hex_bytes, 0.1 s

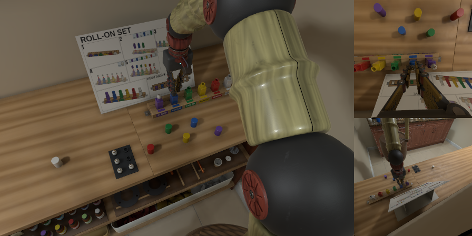R 33 689 619, -1 100 0, -91 -1 -41, 13. Base. Camera 796, 5 82 57, 100 -6 0

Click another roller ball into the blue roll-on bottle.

804802815800800800F21800800800
